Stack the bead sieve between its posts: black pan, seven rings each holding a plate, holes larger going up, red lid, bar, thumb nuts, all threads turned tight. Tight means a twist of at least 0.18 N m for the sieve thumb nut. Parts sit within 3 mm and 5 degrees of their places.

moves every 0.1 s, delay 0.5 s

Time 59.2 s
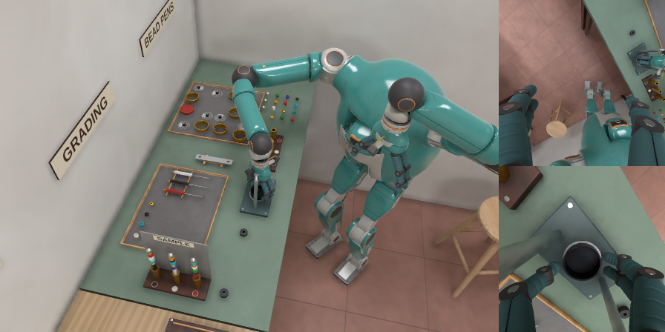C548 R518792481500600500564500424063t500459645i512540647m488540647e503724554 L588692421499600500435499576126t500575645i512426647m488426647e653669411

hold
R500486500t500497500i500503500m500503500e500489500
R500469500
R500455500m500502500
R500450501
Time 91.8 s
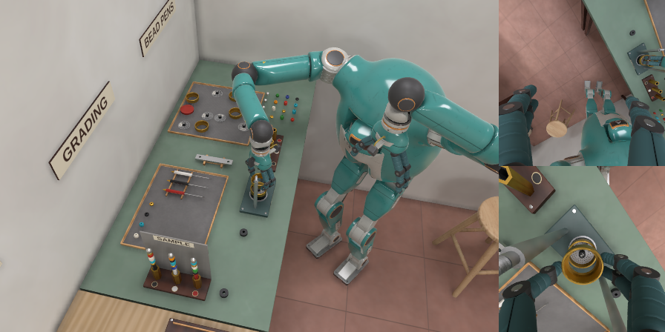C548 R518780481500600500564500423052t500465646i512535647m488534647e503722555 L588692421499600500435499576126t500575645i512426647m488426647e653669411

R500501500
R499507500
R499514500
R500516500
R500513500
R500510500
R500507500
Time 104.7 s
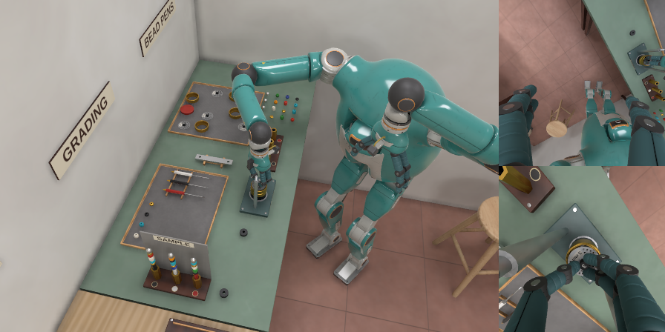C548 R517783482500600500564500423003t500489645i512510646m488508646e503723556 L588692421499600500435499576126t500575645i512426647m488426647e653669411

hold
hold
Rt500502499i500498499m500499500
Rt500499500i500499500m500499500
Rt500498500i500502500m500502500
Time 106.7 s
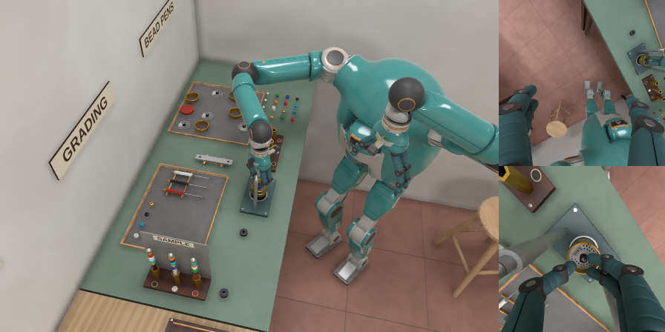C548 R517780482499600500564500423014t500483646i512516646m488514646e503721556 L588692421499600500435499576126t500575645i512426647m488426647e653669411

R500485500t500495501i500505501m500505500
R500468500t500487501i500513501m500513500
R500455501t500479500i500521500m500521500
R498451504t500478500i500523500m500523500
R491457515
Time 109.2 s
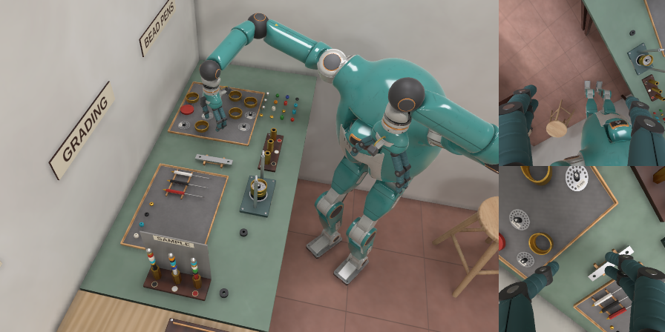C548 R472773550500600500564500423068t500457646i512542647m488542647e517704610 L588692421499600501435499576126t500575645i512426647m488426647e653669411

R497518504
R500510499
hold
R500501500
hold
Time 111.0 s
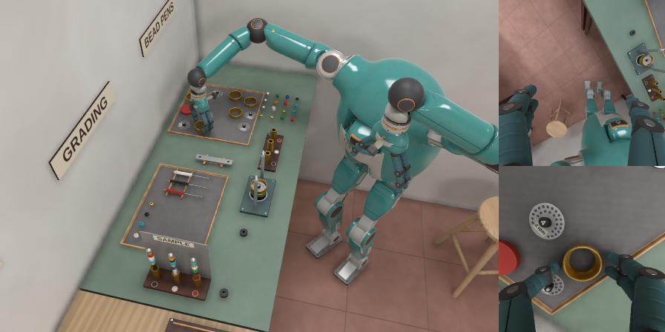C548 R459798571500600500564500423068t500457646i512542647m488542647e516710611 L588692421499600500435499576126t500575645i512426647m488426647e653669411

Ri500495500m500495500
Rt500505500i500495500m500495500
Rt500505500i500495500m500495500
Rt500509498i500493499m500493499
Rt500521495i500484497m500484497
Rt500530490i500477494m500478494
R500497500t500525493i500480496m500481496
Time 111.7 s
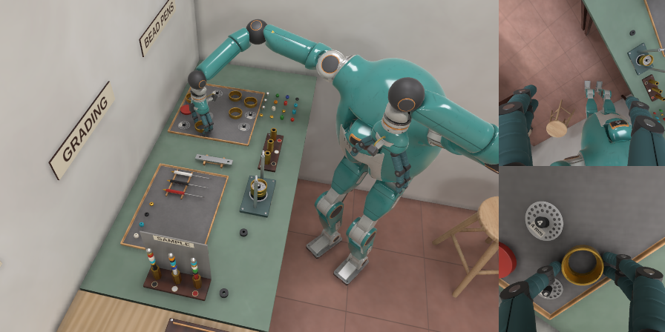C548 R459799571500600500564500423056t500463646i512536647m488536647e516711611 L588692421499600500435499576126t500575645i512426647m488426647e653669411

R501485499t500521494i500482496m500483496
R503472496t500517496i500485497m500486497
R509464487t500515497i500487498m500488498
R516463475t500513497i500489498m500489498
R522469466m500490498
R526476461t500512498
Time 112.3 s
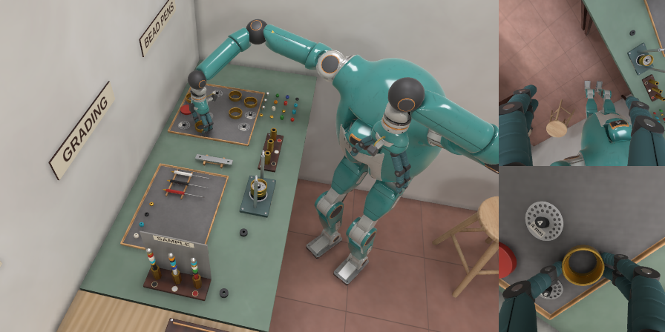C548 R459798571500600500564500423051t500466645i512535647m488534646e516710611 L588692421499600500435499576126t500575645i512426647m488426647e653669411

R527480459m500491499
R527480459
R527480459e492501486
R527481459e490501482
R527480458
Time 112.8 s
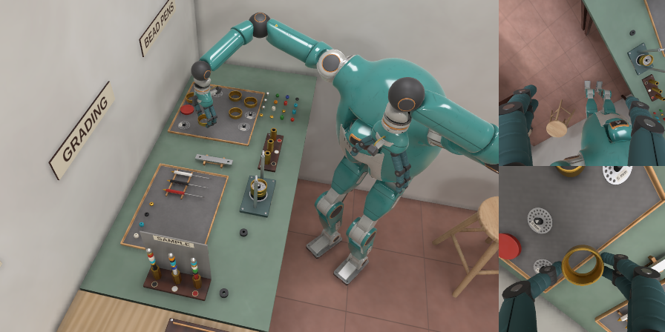C548 R467781559499600500564500423052t500465645i512535647m488534646e518705611 L588692421499600500435499576126t500575645i512426647m488426647e653669411

R528480458
R528481459
R527480459
R526480459
R527481458e489499462
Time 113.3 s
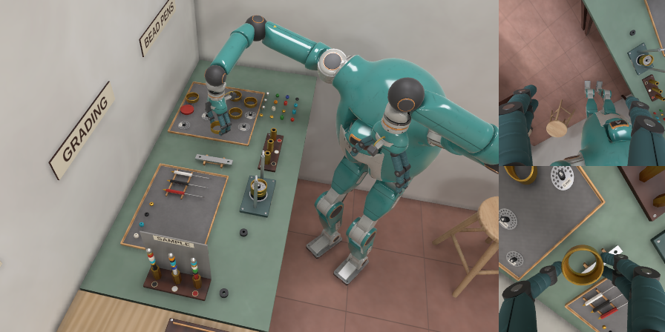C548 R480771539499600500564500423052t500465645i512535647m488534647e514705606 L588692421499600500435499576126t500575645i512426647m488426647e653669411

R527481458
R527481459
R527482458
R528485458
R527496459500500499500
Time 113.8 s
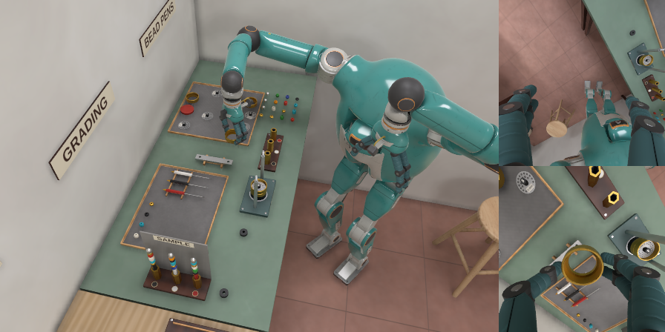C548 R496759514499600500564500423052t500465645i512535647m488534647e506708586 L588692421499600500435499576126t500575645i512426647m488426647e653669411

R524509463
R515528476e501512477
R507543489e499518493
R502546497e498521501
R500539499
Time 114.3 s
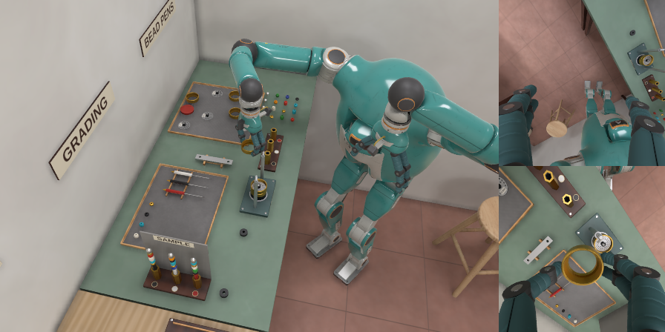C548 R510750493499600500564500423052t500465645i512535647m488534647e503707566 L588692421499600500435499576126t500575645i512426647m488426647e653669411

R500528500
R500518500
R500509500
hold
R500500501
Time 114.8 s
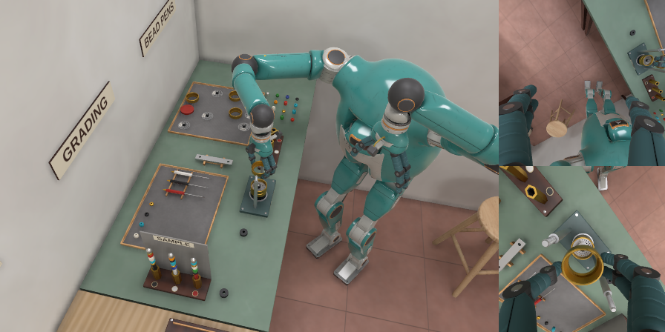C548 R517766482500600500564500423052t500465645i512535647m488534647e503715555 L588692421499600500435499576126t500575645i512426647m488426647e653669411

hold
R500500500
hold
hold
hold
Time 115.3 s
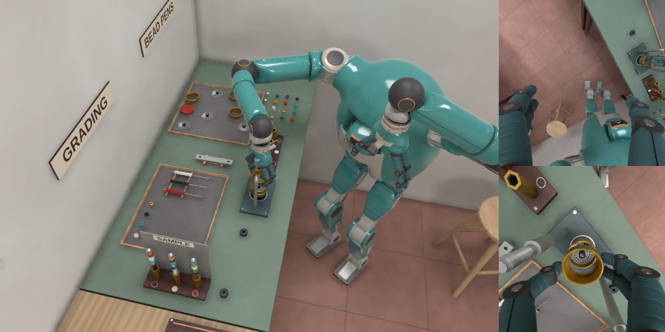C548 R518775481500600500564500423052t500465645i512535647m488534647e503719555 L588692421499600500435499576126t500575645i512426647m488426647e653669411

R500508500
R499515499
R499517499
R500514499
R501510500
R500507500
hold
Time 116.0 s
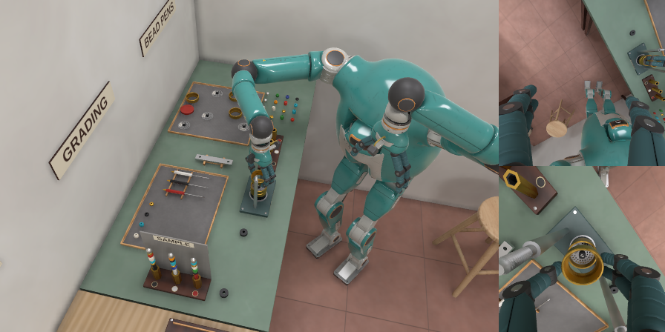C548 R518777482500600500564500423052t500465645i512535647m488534647e503720555 L588692421499600500435499576126t500575645i512426647m488426647e653669411

R500501500
hold
Rt500512498i500490499
R500501500t500509499i500493499m500493499
Rt500503500i500498500m500498500
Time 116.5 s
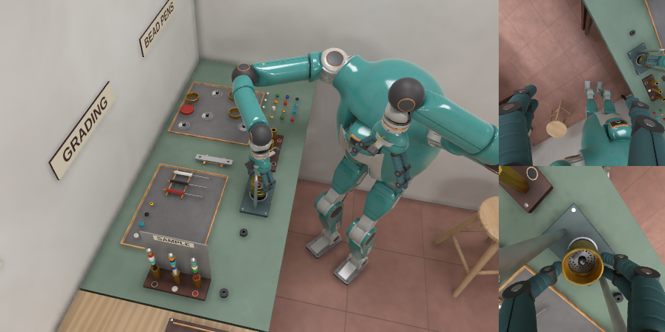C548 R517784481500600500564500423052t500465645i512535647m488534647e503724555 L588692421499600500435499576126t500575645i512426647m488426647e653669411

Rt500499500i500501500m500501500
Rt500498500i500502500m500502500
Rt500497500i500503500m500503500
Rt500496500i500504500m500504500
Rm500504500
hold
R500499500
R500493500
R500486500
R500484500
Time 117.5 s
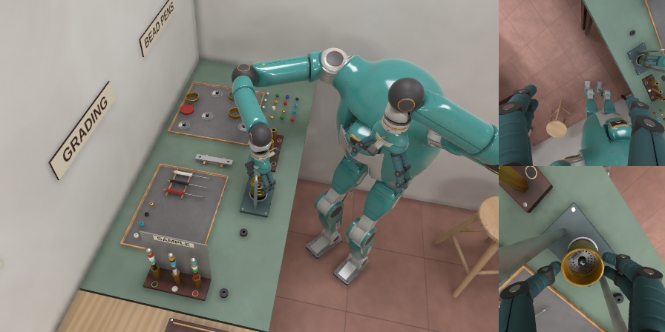C548 R517784481500600500564500423062t500460646i512539647m488539647e503724555 L588692421499600500435499576126t500575645i512426647m488426647e653669411

R500487500
R500490500
R500492500
hold
R500499500
hold
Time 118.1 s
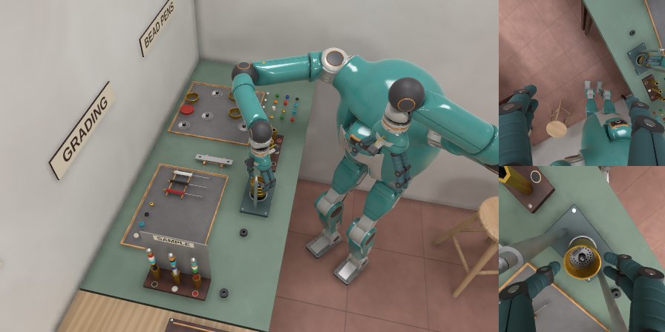C548 R517779481500600500564500423063t500459646i512540647m488540647e503722555 L588692421499600500435499576126t500575645i512426647m488426647e653669411

hold
R500485500t500509500i500492500m500492500
R500468501t500512500i500488500m500488500e501481499
R499454502t500512500i500488500m500488500
R497450507t500512500i500488500m500488500
R491459520t500505500i500495500m500495500
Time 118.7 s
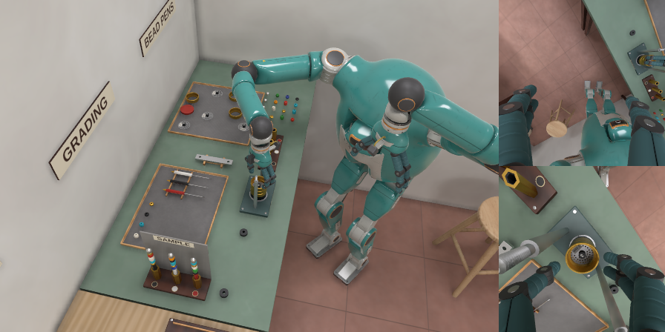C548 R517776481500600500564500423063t500459646i512540647m488540647e503720555 L588692421499600500435499576126t500575645i512426647m488426647e653669411

R483470534t500510497i500493498m500492498
R479487545t500504500i500497500m500496500
R477501549t500503500i500496500m500495500
R476509549i500497501e506496552
R476512548t500512496i500491497m500491497
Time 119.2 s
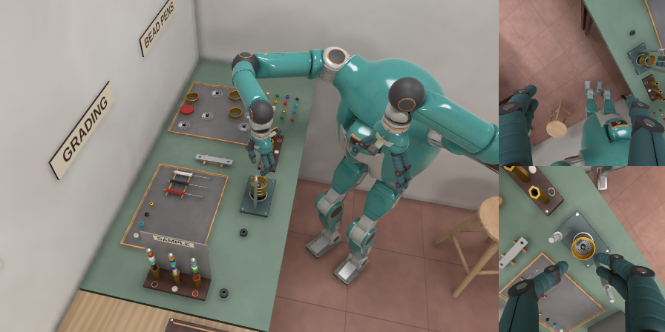C548 R517758482500600500564500423037t500473646i512527647m488527647e504711556 L588692421499600500435499576126t500575645i512426647m488426647e653669411

R476515548t500501500i500498500m500499500
R476516548500500501500t500498501
R477516547
R477517547
R477517547501500500500
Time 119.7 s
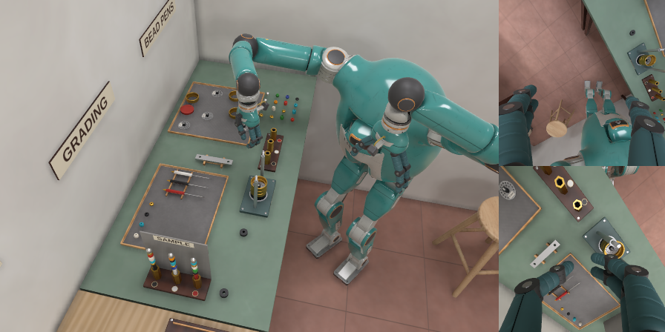C548 R505752505500600500564500423024t500479645i512521646m488520646e505707580 L588692421499600501435499576126t500575645i512426647m488426647e653669411

R476517547
R476517547
R477517547
R477516547
R476517547
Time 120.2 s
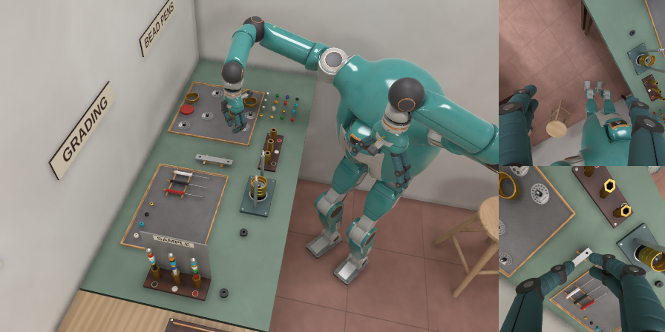C548 R493761532500600499564500423021t500480645i512518646m488518646e513704604 L588692421499600501435499576126t500575645i512426647m488426647e653669411

R477517546
R477517547
R477517547
R477519544
R481523536
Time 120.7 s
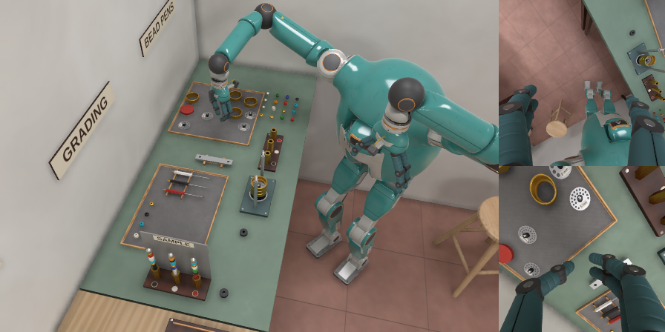C548 R478771560500600500564500423021t500480645i512518646m488519646e525697618 L588692421499600501435499576126t500575645i512426647m488426647e653669411

R487527526
R493524514
R497517505
R500510500
hold
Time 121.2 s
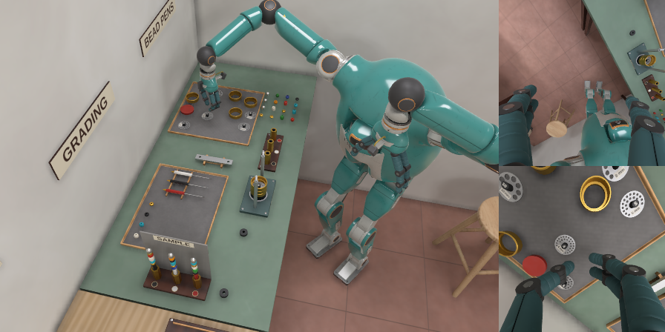C548 R466782585500600500564500423021t500480645i512518646m488519646e527697620 L588692421499600500435499576126t500575645i512426647m488426647e653669411

R500501500
hold
hold
hold
R501510500
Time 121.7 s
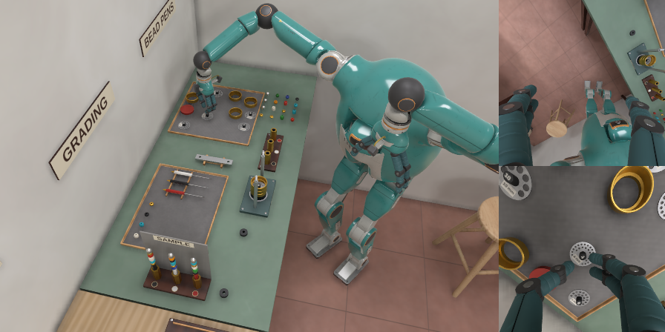C548 R463791591500600500564500423021t500480645i512518646m488519646e525700619 L588692421499600500435499576126t500575645i512426647m488426647e653669411

R501519500
R501520500
R501515499
R500508500
hold
hold
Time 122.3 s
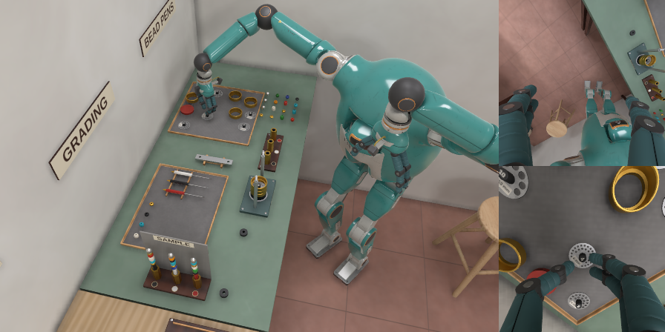C548 R464794591500600500564500423021t500480645i512518646m488519646e524701619 L588692421499600500435499576126t500575645i512426647m488426647e653669411

hold
Rt500505500i500496500m500496500
hold
Rt500505500i500496500m500495500
Rt500505500i500496500m500495500
Ri500496500m500496500
Rt500501500i500500501m500499500
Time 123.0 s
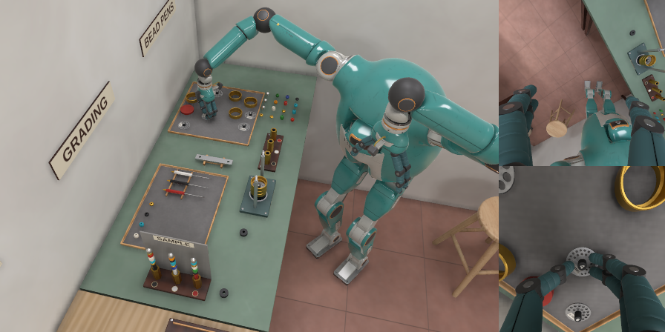C548 R464799591500600500564500423021t500480645i512518646m488519646e523703618 L588692421499600500435499576126t500575645i512426647m488426647e653669411

Rt500503498i500498499m500498499
Rt500506497i500496498m500496498
Rt500507497
Rt500506498i500496499m500496499
R501492499
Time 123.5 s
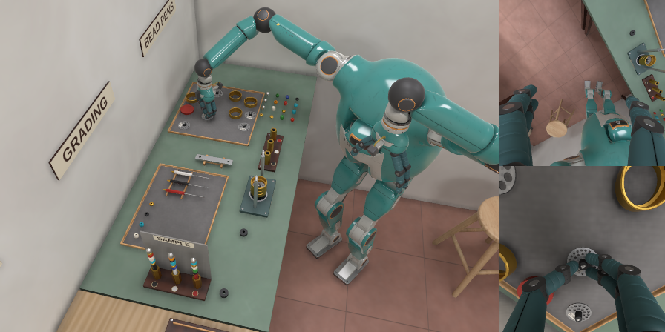C548 R463799591499600501564501423008t500487645i512513646m488512646e523703618 L588692421499600500435499576126t500575645i512426647m488426647e653669411

R502477497m500496499
R505465489t500505498m500495498
R511462476i500496498
R517467465
R521475458
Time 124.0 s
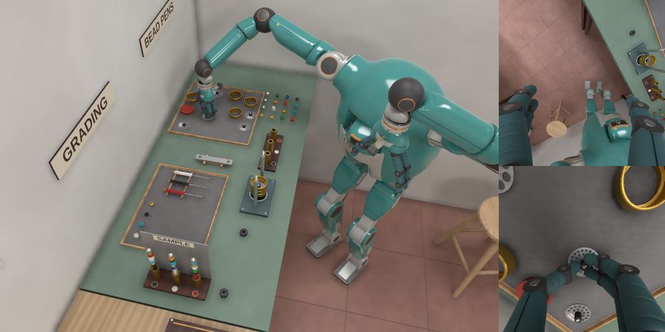C548 R464798591500600500564500423003t500490644i512511646m488511646e523703618 L588692421499600500435499576126t500575645i512426647m488426647e653669411

R523481454
R524483453
R523482453
R523481453
R523482452e485508484
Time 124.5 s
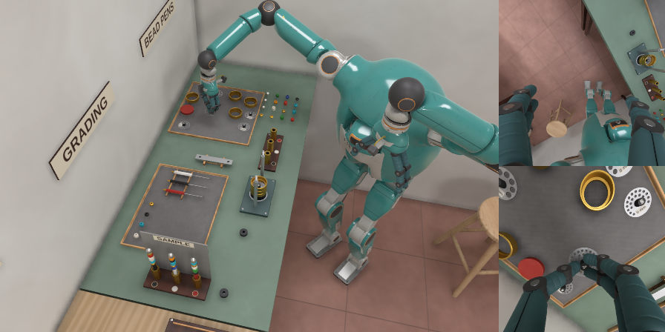C548 R470782579499600500564501423003t500490644i512510645m488510646e526697620 L588692421499600500435499576126t500575645i512426647m488426647e653669411

R523482452
R524481452
R524482453
R523482453
R522482453
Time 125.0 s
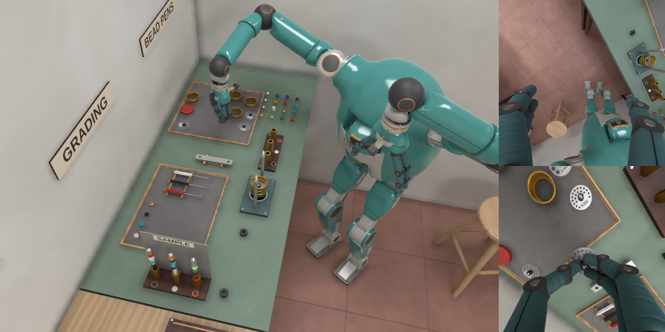C548 R482772553499600500564500423003t500490644i512510645m488510645e523699616 L588692421499600500435499576126t500575645i512426647m488426647e653669411

R523482453
R523482452e484504456
R523482453e487502453
R523482453e490501451
R524484452499500499500e494498450
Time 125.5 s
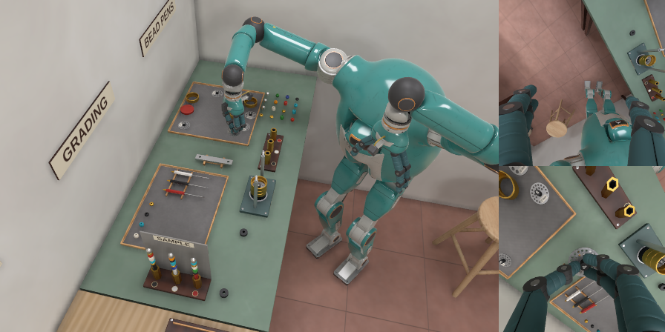C548 R495762527499600500564501423003t500490644i512510645m488510645e512705602 L588691421499600500435499576126t500575645i512426647m488426647e653669411

R524487451
R521499456i500498499
R518520464
R511534476
R505540489
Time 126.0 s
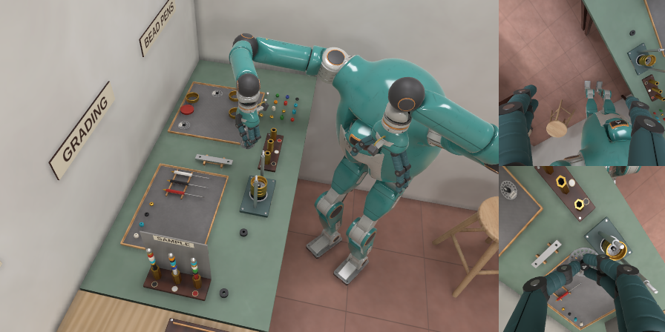C548 R508752501500600500564501423003t500490644i512510645m488510645e504707577 L588692421499600500435499576126t500575645i512426647m488426647e653669411

R501535498
R500526500
R500515500
R500507500
hold
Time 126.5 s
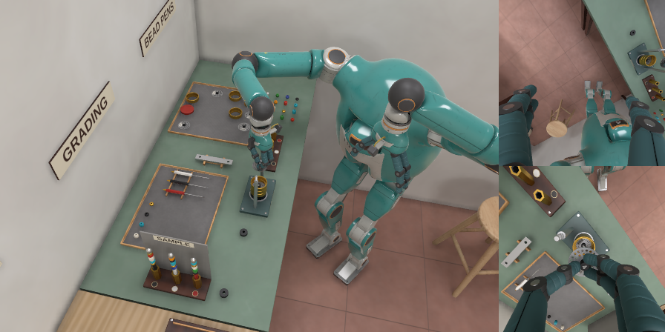C548 R517760482500600500564500423003t500490644i512510645m488510645e504711555 L588692421499600500435499576126t500575645i512426647m488426647e653669411

hold
hold
hold
R499509500
R499518501
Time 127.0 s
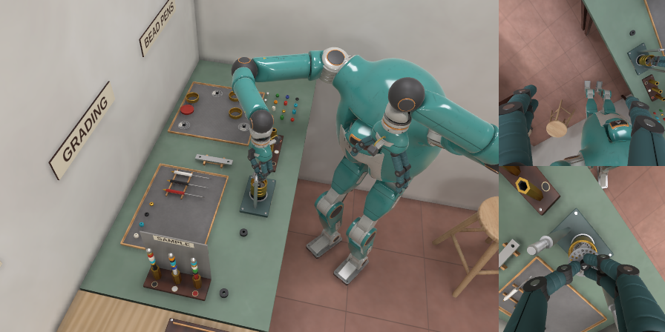C548 R517770482500600500564500423003t500490644i512510645m488510645e503717556 L588692421499600500435499576126t500575645i512426647m488426647e653669411

R500521501
R500518500e500505500
R499515500
R499512500
R500510500
R500507500
R500504500
